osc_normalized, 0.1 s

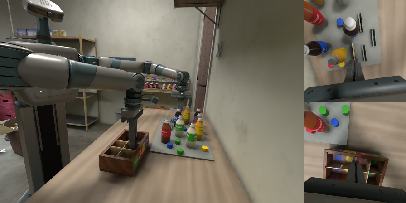R 595 87 857, 0 0 -100, 40 -92 0, 3. L 563 589 856, 0 0 -100, -91 -43 0, 3. Base. Camera 978 -325 1180, -56 79 -24, 81 59 4

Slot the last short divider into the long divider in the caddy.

[0.000, 0.000, 0.000, 0.000, 0.000, 0.000, 0.74, 0.000, 0.000, 0.000, 0.000, 0.000, 0.000, 1.00, 0.000, 0.000, 0.000]
